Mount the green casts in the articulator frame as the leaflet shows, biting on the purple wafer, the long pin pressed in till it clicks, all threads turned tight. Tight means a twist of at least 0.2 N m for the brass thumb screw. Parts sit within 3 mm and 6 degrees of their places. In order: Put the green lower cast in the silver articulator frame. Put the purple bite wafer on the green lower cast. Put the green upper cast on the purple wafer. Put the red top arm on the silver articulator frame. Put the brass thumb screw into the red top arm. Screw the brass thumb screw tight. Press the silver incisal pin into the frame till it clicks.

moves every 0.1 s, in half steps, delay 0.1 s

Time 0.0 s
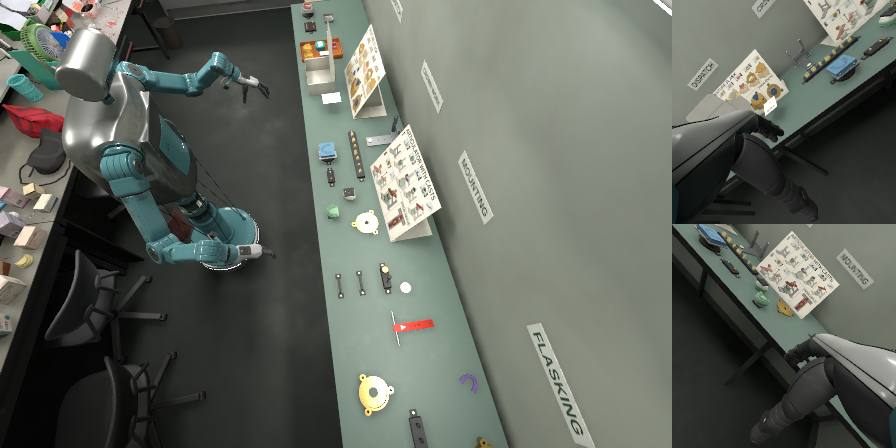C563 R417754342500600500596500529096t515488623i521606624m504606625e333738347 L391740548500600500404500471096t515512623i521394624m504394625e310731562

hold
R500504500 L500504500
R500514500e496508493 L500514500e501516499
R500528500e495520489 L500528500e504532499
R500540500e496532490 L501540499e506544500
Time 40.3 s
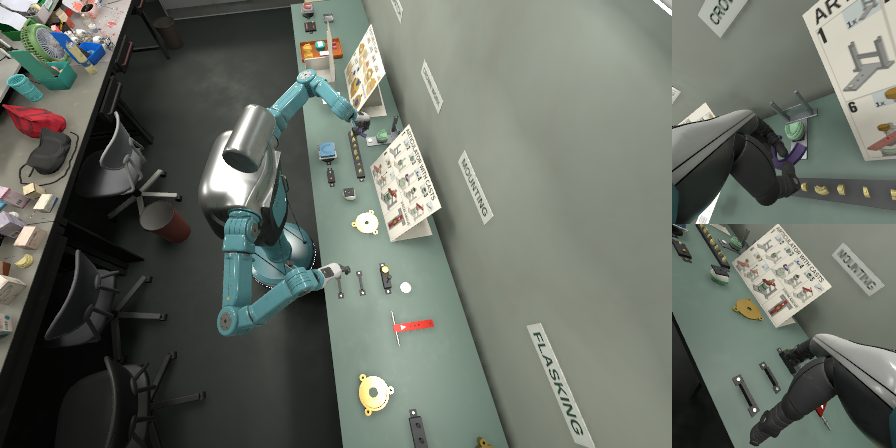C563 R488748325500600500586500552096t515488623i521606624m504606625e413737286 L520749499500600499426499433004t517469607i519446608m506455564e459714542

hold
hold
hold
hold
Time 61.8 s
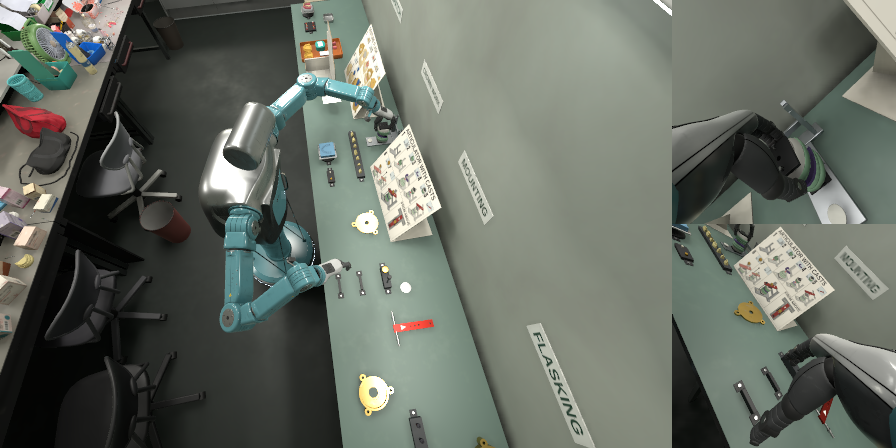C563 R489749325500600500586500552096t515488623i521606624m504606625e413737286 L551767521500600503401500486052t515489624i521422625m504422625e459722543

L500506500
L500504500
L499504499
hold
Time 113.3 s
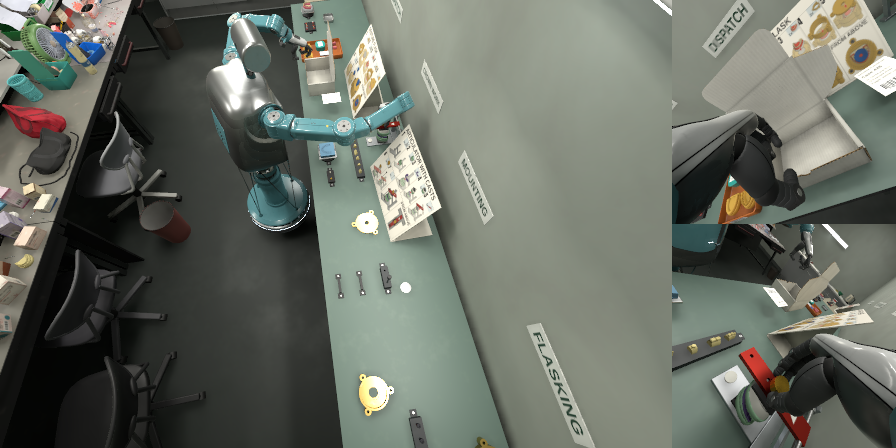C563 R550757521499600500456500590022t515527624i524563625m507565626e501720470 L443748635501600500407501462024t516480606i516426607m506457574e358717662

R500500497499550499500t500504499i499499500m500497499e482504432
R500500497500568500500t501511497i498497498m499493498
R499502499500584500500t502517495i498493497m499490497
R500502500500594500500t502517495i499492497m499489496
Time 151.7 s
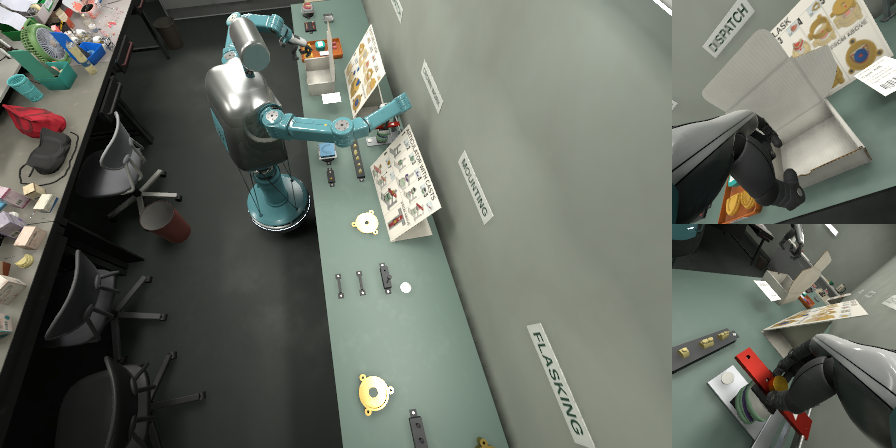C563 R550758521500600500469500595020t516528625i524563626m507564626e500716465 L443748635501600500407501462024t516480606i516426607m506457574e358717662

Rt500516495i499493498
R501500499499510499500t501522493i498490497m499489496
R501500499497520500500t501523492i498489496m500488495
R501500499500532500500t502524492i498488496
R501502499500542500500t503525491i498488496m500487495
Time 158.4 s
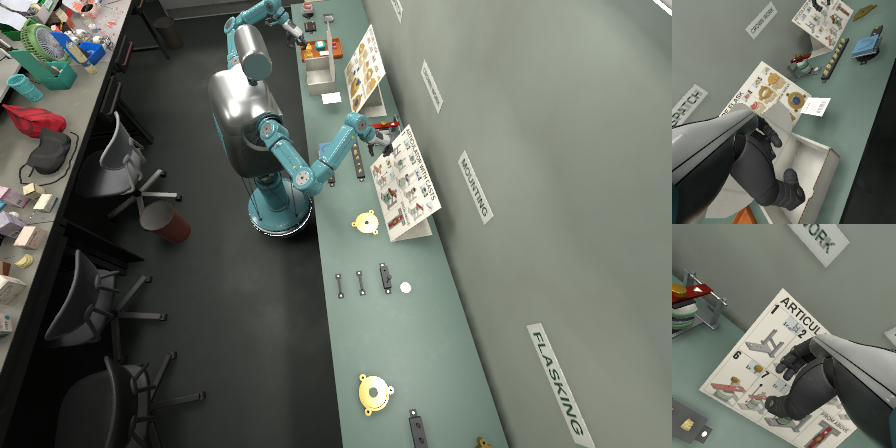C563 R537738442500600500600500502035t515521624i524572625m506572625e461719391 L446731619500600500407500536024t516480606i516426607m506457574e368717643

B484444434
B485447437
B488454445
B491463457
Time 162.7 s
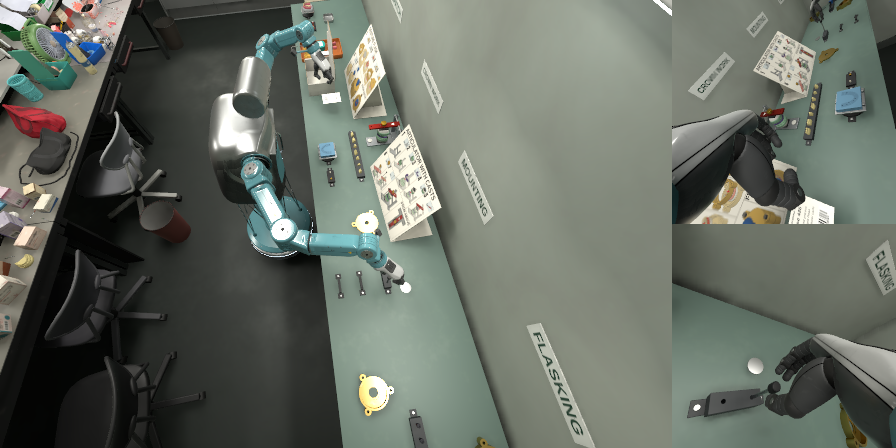C563 R543761327500600500585500447031t515524624i523569626m507569625e450718350 L476730562500600500420500560024t516480606i516426607m506457574e404717611

Rt500505500i500494500
R500502500t500505500i500494500m500495500
Rt500504500i500494500m500495500
R500500500t500504500i500494500m500495500
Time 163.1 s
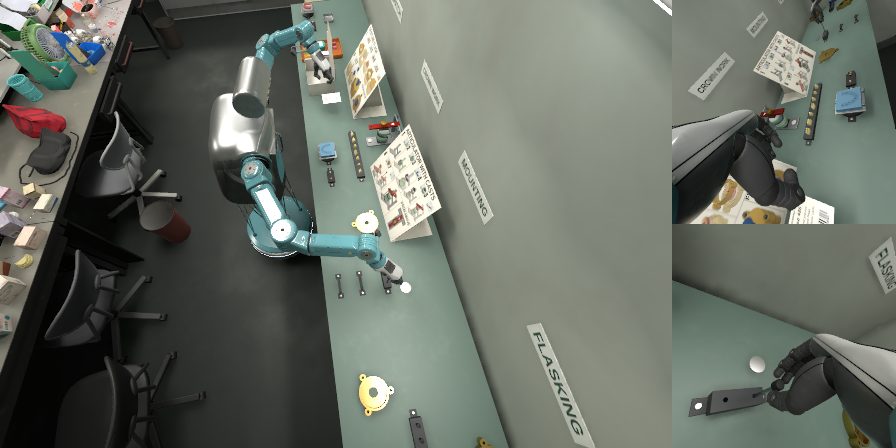C563 R543762327500600500585500447018t515530624i523562626m507563625e450718350 L476730562500600500420500560024t516480606i516426607m506457574e404717611

Rt500504500i500493500m500495500
Rt500504500i500493500m500495500
Rt500504500i500493499m500495500
Rt500499500i500499499m500497500
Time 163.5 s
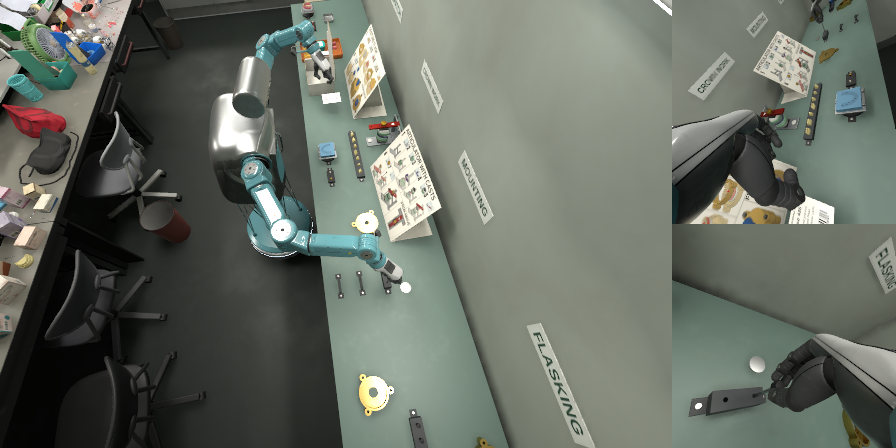C563 R543762327500600500585500447010t515532625i524555626m507558626e450718350 L476730562500600500420500560024t516480606i516426607m506457574e404717611

Rt500509497i499495498m500497498
Rt501517494i498492497m499494496
Rt502520493i498491497m499493496
Rt502515495i498493497m499494497
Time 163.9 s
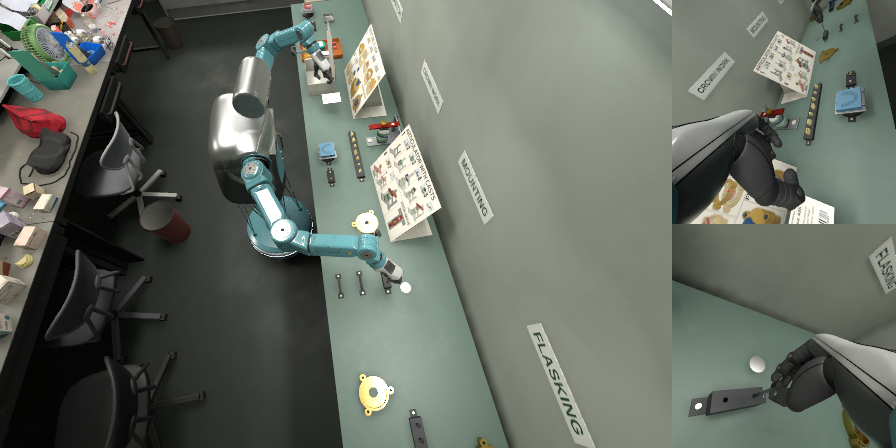C563 R543762327500600500585500447007t515534624i524554626m506557625e450718350 L476730562500600500420500560024t516480606i516426607m506457574e404717611

Ri498492497m500493497
hold
Lt500502504i500497506m500500505
Lt503510513i500487515m499497521
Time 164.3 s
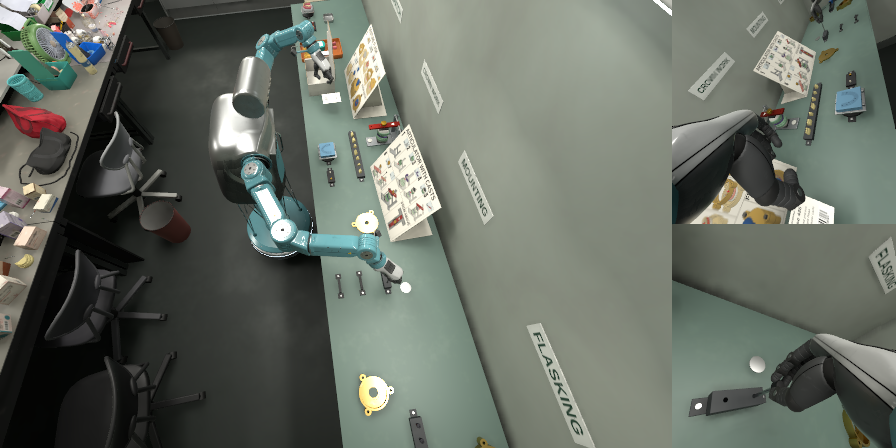C563 R543762327500600500585500447007t515534624i524554626m507557625e450718350 L476730562500600500420500560025t516480607i516425609m506457575e404717611

Lt501520517i501476516m498476542
Lt497528513i503473510m498445545
Lt498522505i505483502m499447530
Lt499513500i504493500m500459510
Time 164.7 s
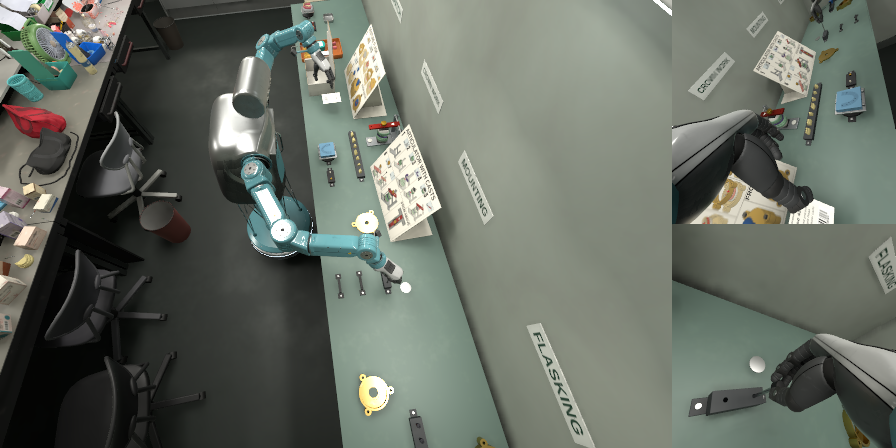C563 R543762327500600500585500447007t515534624i524554626m507557625e450718350 L476730562500600500420500560088t516507624i519396624m504413625e404717611

Lt500505499m500481500
Li501499500
hold
hold
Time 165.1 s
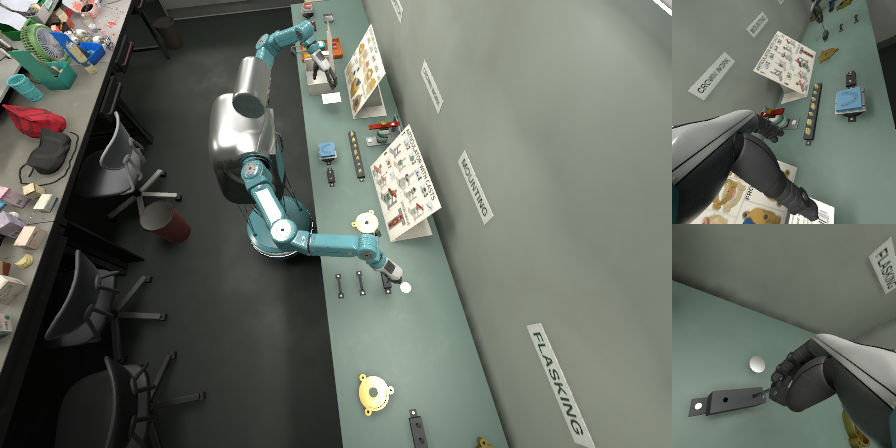C563 R543762327500600500585500447007t515534624i524554626m507557625e450718350 L476730562500600500420500560096t515512623i521395625m504394625e404717611

hold
R500484500 L511494495497498500500t500492501i500503501m500504500
R500466503 L526488489493498498500t500491501i500505500m500506500
R501444513500498500500 L538488485492496497500t500492501
R498432527501494501500 L544492483492496497500t499494500m500506500
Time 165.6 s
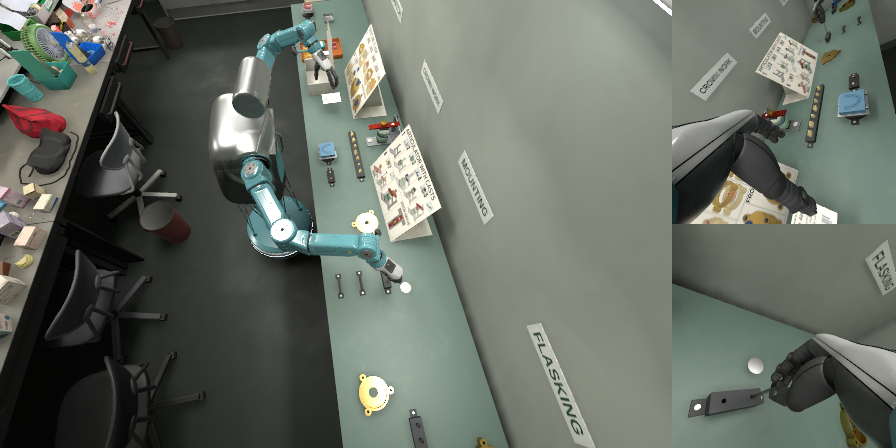C563 R543757327500600500585500447007t515534624i524554626m507557625e451716350 L480729561501600497419503559090t516504624i521401626m504398625e409716610

R496434556500490503500 L548494481490496496500t499494500i500498499m500506500
R495444585499486501500 L550496480490496496500m500506500
R497454600500484500500t502515495 L550500480490496496500t500494500i500492498m500506500
R495464605500484500500t503517494i498491496m499492496e503484503 L548500481490496496500t500494500m500505500e520502498
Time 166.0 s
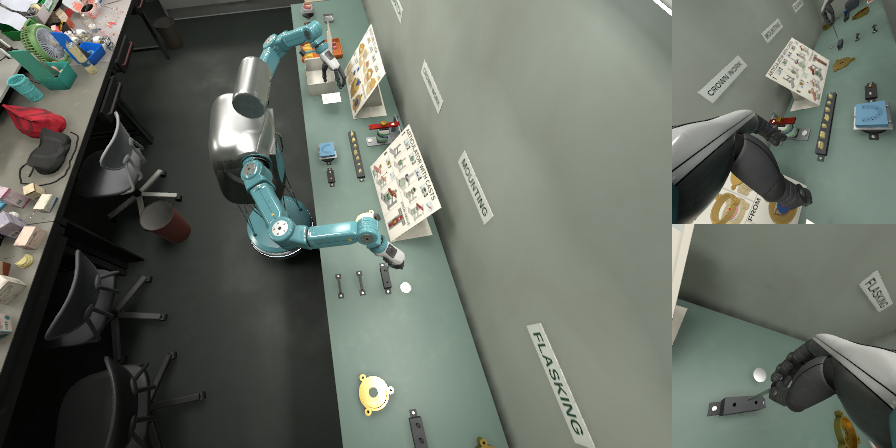C563 R543743344500600499590500456007t515534624i524554626m507557625e450714351 L491728556504599489418509556078t515498624i521404627m504406625e417716609

R495470607501482501500t503519493i498490496m499491495e507482507 L547500480489496494500t500494500m500505500e530500491
R494474609501482501500t503520493m499490495e513484510 L547500480490496496500t500495500m500505500e528506492
R495478610500484503500i497490496 L550504480490494496500t500495500m500505500e530506491
R496480609500484503500 L548504481490494496500t500496500i500499500m500505500
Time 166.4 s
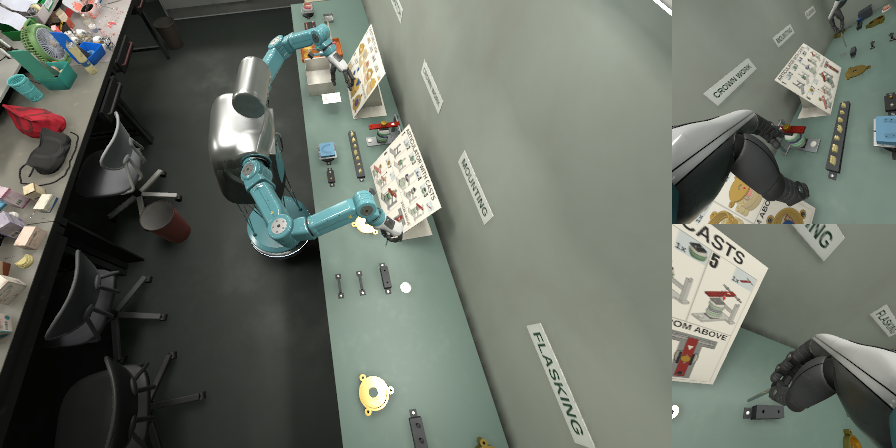C563 R542738364500600499594500466005t516535624i525553625m506557625e453710353 L501728552507598482416515553073t515492624i521397625m504411625e424716606

R495480610501482501500 L547506480490496496500t500496500m500505500
R494482609500482500500 L547506480490496493500t500496500m500505500
R494484609500484500500 L547506480490496493500m500505500
R495486610501484501500e535478533 L548508481490496496500t500497500m500505500
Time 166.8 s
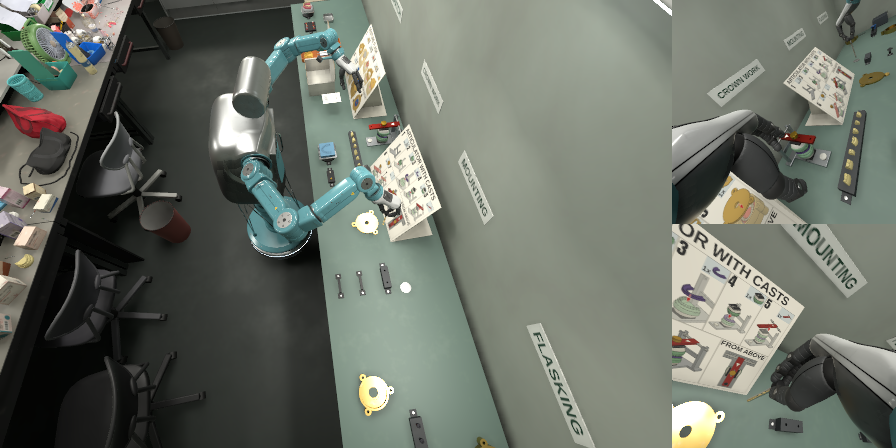C563 R541734388499600498598500478005t516535624i524553625m506557625e459707357 L511729547511596475415522549065t515487624i521397625m504417625e430718604

R495486610501482501500e536474538 L548508481490496496500t500497500m500505500
R495486610500482500500e536476540 L547510480492494494500m500505500
R493488612500484500500e540478547 L546510481490494493500t500498500m500505500
R493490612500484500500e537476550 L546510481490496493500t500498500m500505500
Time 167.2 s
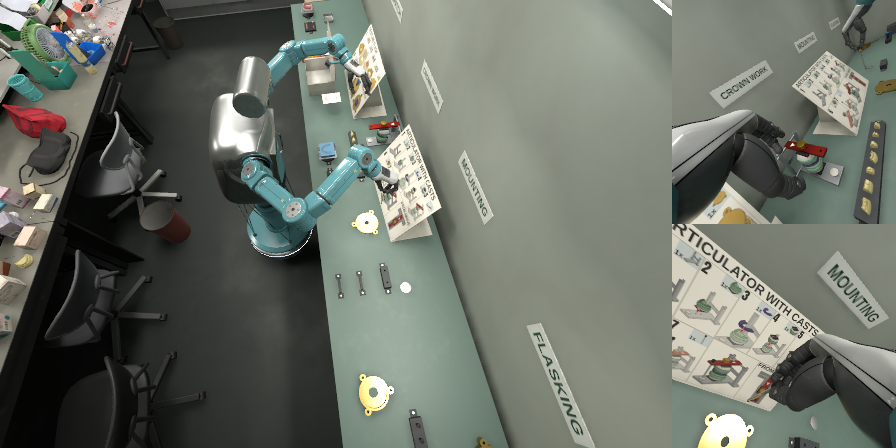C563 R540731414499600498600501492005t516535624i524553625m506557625e467702366 L523731541516594468415529543058t515484624i521398625m504424625e436720600

R495490610500484500500 L548512481490496493500t500498500m500505500
R495490610500482500500 L547512480492496494500t500498500m500505500
R495494610500482503500 L546512481492496494500t500498500m500505500
R495494610501484501500 L546514481490494493500t500498500m500504500
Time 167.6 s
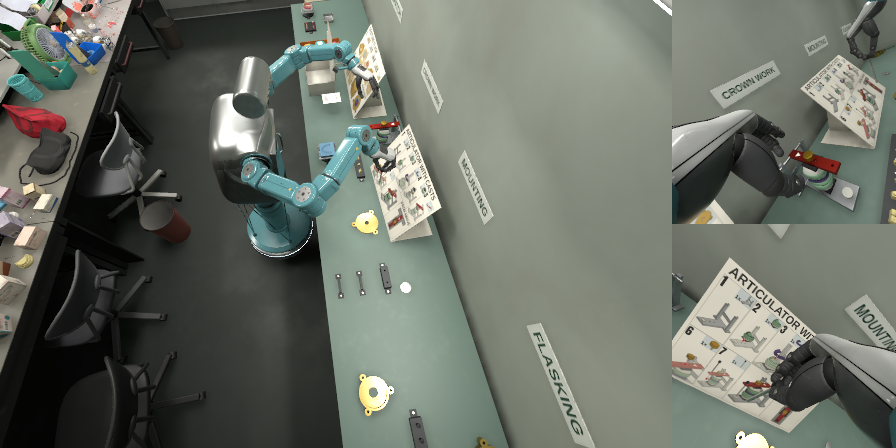C563 R539729435499600497600501503005t516535624i524553625m506557625e475698379 L532733538520591463415534540054t515482624i521398625m504429625e443722596

R495494610500484500500e528482570 L546516481490494493500t500498500m500504500
R493494612500482500500e525480575 L544516480492496494500t500498500m500504500e524508479
R493494612500482500500e524486580 L546518481492496494500t500498500m500504500
R495496610500484500500e520488584 L546518481490496493500t500498500m500505500
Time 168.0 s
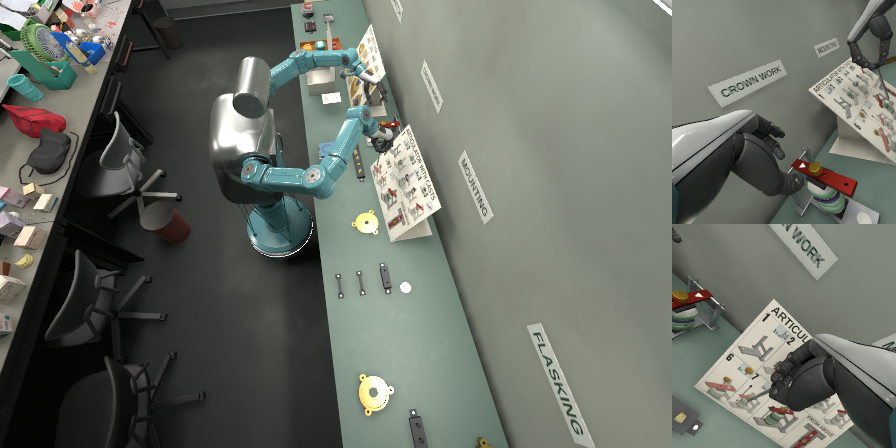C563 R538727459498600497599502516005t516535624i524553625m506557625e482694396 L542736533525587458415540534049t515480624i521398625m504434625e448725591

R495500610500484500500 L543522481490496493500t500497500m500505500
R493500612501484499500 L543522481490494493500m500505500
R493500612500484497500 L543522481492494494500t500497500m500505500
R494500609499482499500 L541526482492496494500t500497500m500505500
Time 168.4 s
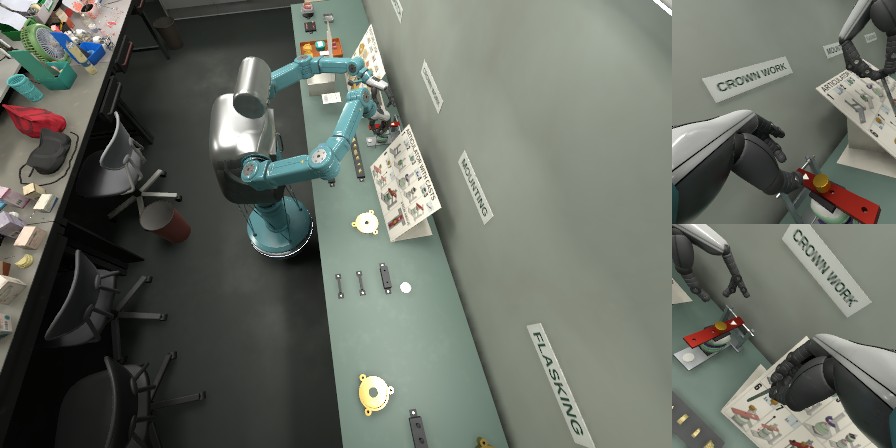C563 R537727483498600496596503527005t516535624i524553625m506557625e485693415 L551740529530583453416546528044t515478624i521398625m504440625e453730586

R495504610500482500500 L540530484492496491500m500505500
R495508610500484500500e485508600 L538534485492494491500t500497500m500505500
R494510603501484499500e481506599 L534538487493494493500t500497500m500505500
R494512589500486497500 L530540488492496494500t500497500m500504500
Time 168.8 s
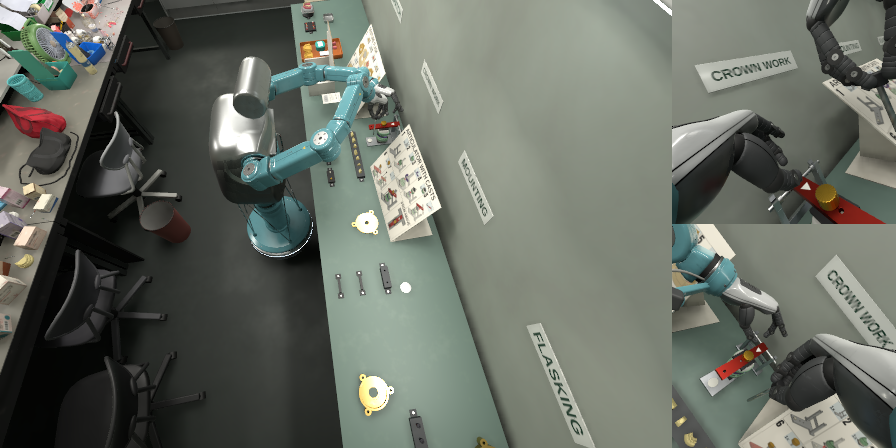C563 R536729507498600495592503539005t516535624i524553625m506557625e482695437 L560747525535578449418552523038t515475624i521398625m504446625e457735580

R496516565501490499500 L521540491492496494500t500497500
R499516542501494499500 L514536495494496494500t500497500
R501508521 L509520497t500497500
Lt500497500
